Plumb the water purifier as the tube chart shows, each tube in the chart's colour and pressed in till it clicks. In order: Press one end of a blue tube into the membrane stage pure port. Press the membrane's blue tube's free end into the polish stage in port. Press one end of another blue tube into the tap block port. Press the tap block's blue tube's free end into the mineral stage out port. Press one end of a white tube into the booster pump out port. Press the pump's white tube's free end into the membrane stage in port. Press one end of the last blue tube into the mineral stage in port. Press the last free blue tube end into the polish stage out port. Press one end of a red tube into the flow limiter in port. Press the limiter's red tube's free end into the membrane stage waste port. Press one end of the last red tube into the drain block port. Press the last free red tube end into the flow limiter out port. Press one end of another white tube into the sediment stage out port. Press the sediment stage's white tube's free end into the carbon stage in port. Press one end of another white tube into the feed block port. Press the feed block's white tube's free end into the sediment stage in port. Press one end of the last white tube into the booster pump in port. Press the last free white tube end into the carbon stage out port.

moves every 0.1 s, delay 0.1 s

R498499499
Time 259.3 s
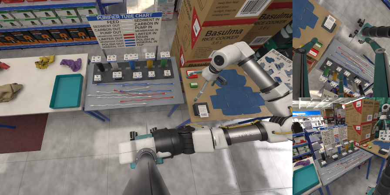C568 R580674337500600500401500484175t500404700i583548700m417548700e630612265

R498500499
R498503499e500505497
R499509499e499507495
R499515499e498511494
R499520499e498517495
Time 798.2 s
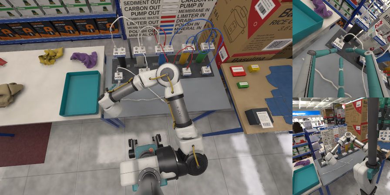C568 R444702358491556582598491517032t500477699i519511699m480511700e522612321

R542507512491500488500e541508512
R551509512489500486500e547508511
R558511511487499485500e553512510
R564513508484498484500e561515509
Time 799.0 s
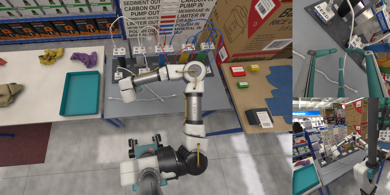C568 R480711363509578562591468526032t500477699i519511699m480511700e555619327

R572517485476491490500e575522487
R569515481476489492500e574524482
R565514477477488495500e571524477
R560513474478488497500e566524474
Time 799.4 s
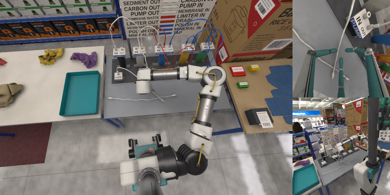C568 R504718357514590541584467544032t500477699i519511699m480511700e579625323

R555511473479488500500
R549509472480488502500
R543507472483488503500
R536505473485489504500
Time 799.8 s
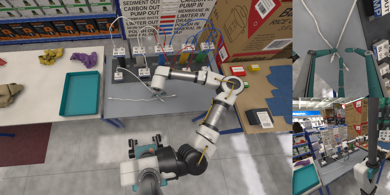C568 R523722347510598520576480562032t500477699i519511699m480511700e600632313

R530503476488491505500
R524502479490492505500
R519501483492494504500
R513501487494495503500
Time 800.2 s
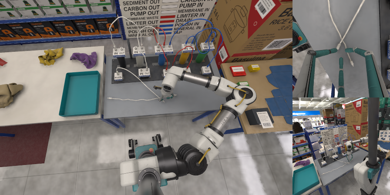C568 R533724338503600506568494573032t500477699i519511699m480511700e613636303

R508500492
hold
hold
hold
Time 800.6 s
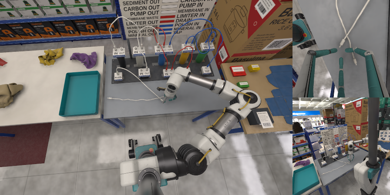C568 R537725334500600500565500576032t500477699i519511699m480511700e617638299

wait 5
R487511506500499500500t500501500i499499500m503499499
R477523511t500509498i489494497m512493496
R476533512t500502500i499499500m502499500
R483533507t500507498i492495498m508495498
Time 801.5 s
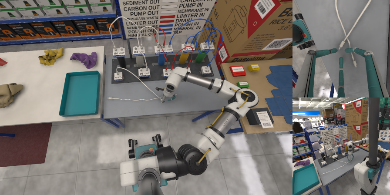C568 R534728336500600500565500576025t500480699i516509699m484509698e614639302

R492523502t500497501i504502502m496503502
Rt500498501m497502501
hold
hold
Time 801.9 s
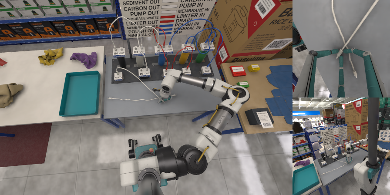C568 R530737338500600500565500576022t500481699i515508699m485509699e610642306

Ri502501500
hold
Rt500504500i497498500m503498500
hold
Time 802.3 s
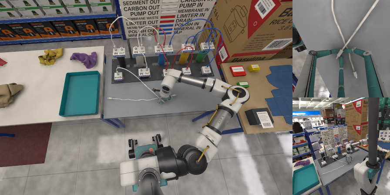C568 R530737338500600500565500576024t500481699i516509699m484509699e610642306

Rt500505500m504498500
Rt500505500i496498500m504498500
R500500500t500499500i500501500m504498500
Rt500503499i497498499m503498499
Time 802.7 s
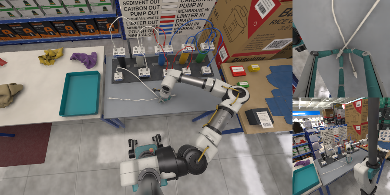C568 R530737338500600500565500576017t500484700i513508699m488508699e610642306

R500500500500500500500t500511496i488492495m510493495
Rt500519493i480487491m518489491
R496499497498500497500t500520492i479485490m519487491
R491497493494500493500t500521492i486486492m513487493
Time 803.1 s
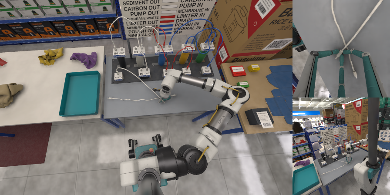C568 R530737338500600500565500576008t500486699i506507697m495506697e610643306

R486496490490499488500t500520493i488485493m512486494
R483497489488499486500t500519493
R484499490488500485500i489484493m511485494
R487501492487500484500
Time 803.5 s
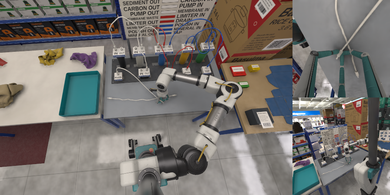C568 R527736335510599491564501577007t500486698i505506697m495506697e601642313

R490503495487500483500i490483493
R492504498487500484500m510485494
R494504501487500484500
R496503502488500485500t500520493i491483494m510484494
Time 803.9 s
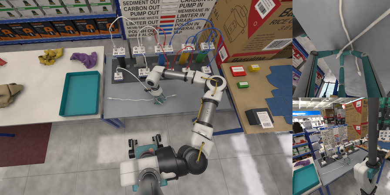C568 R525737333528593476564500577006t500486698i505506697m495505697e585643322

R496504502488500485500
R496504501488500484500i493483495m509485494
R497504501490500487500
R498503500493500491500i495483495m509485494
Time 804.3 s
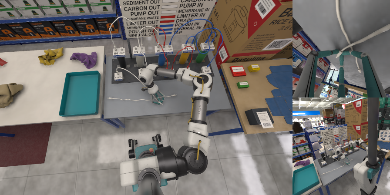C568 R525737333543582463565500576006t500485699i504505696m494505697e571646328

Ri485488492m518489491
hold
hold
hold
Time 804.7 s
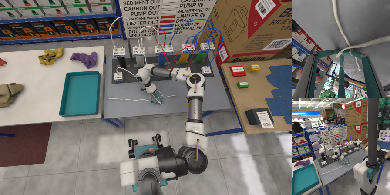C568 R525737333549577458565500576006t500485699i502506696m494505697e565648329

R501484497504501499500e505486498
R501466498509502499500t500526490i479483488m525484486e507466497
R497448501515504498500t500528489i477482487m526483485e505448495
R491442505519505498500e504446493
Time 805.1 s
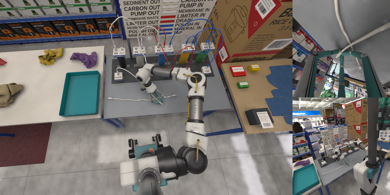C569 R525733333549578461565497576006t500486699i503506696m495505697e566644328

R483447514522507498500m526482485e495454494
R476456521523507498500e487465496
R472463526523508498500e480470497
R471469527522507499500
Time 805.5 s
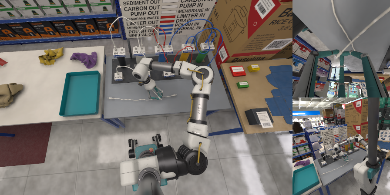C568 R521717338549584477570478568005t500486699i503506696m495505697e565628327

R478478519516505500500
R488488509
R496495503
hold
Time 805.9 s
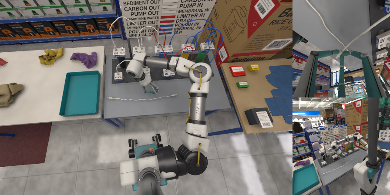C568 R514709347548587491574465558005t500486699i503506696m495505697e560621327

hold
hold
R505503502498497502500
R511508506496493504500
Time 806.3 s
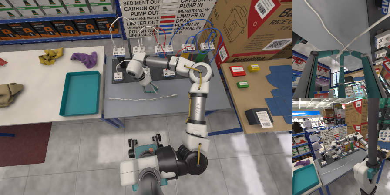C568 R514709347548587491574465558005t500486699i503506696m495505697e560621327

R518513510494488506500
R522516512493486508500
R524518513493484508500
R525518513493484509500
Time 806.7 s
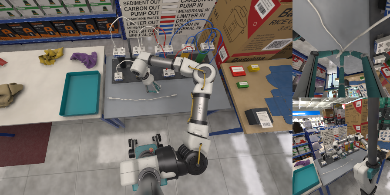C568 R518713350544589491569473567005t500486699i503506696m495505697e567623326

R525519513493483509500
R525518514494483509500
R525518514494483509500
R525518514495483509500
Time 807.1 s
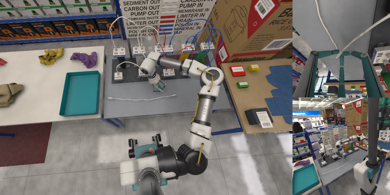C568 R526720355536593491557486581005t500486699i503506696m495505697e577628324

R525518514495483509500
R524519513495483508500
R520522511496486507500
R514525508497489505500e512512496
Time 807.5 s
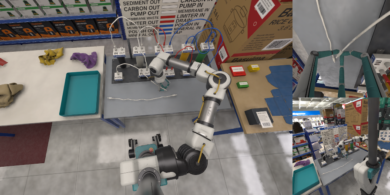C568 R534727360528596491541496591005t500486699i503506696m495505697e587633321

R508525504e506512499
R503522501500497501500e501511501
R501515500e500508501
Re499504501
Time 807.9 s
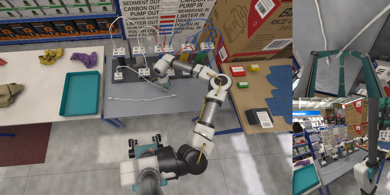C568 R537735361525597491532500595005t500486699i503506696m495505697e589636320

hold
hold
hold
Rt500521492i482486490m520487489
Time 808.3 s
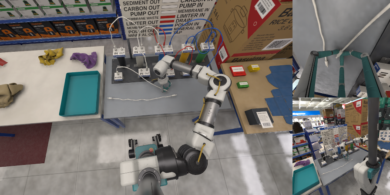C568 R537737362525597492532500595005t500486699i503506696m495505697e589637320

Rt500507498i494495497m507495497
Rt500499500i501500500m499500500
Rt500499500i501500500m499500500
Rt500499500i501501500m499501500
Rt500499500i502501500m498501500
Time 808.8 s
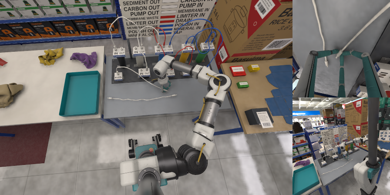C568 R537737362525597492532500595010t500484699i504507697m493507698e589637320

Rt500495499i507503500m493503500
Rt500492500i513504502m491504501
Rt500495500i511503502m491503501
Rt500499500i508501502m494502501
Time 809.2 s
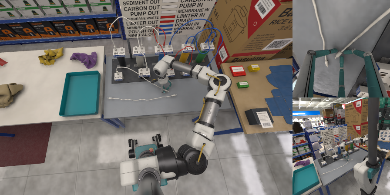C568 R537737362525597492532500595025t500477699i512510697m486510698e589637320

R499498499t500501501i508501503
R497489499500500501500i509501503m498500501
R497479500500500502500i509502503
R506474498502500507500i507502502
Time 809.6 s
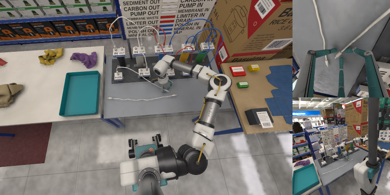C568 R537735362524597492532500595032t500477700i520511700m481511699e589637320

R517474496504500512500i499500500
R525478493505500516500i497499499
R526482493506500516500
R521486494505500513500
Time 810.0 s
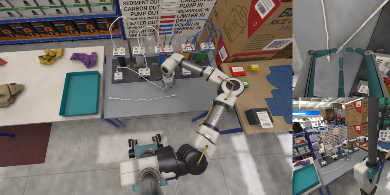C568 R542728361511599496532500595032t500477700i521511700m481511699e600635313

R515491496503500510500
R508494498
hold
hold
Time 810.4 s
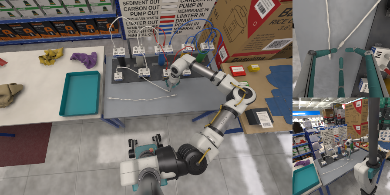C568 R545725361500600500532500595032t500477700i520511700m481511699e611636304

hold
R490511499501506500500
R482524500501511500500
R481533500501511500500
